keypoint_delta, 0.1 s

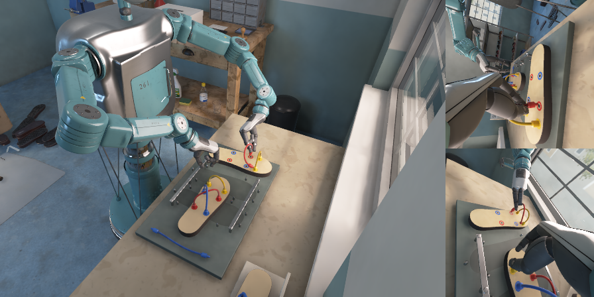R -32 710 730, 0 100 0, 98 0 22, 10, tips 15 29 124, 16 64 126, 6 44 74. L 139 734 850, 20 83 -53, 83 15 54, 0, tips 15 -39 125, 16 -52 126, 6 -44 67. Base. Camera 817, 2 65 76, 100 -3 0

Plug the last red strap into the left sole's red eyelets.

R500500500496500499504500501t500500500i500500500m500500500 L505498497491504503492503503t501492498i501507498m500500500
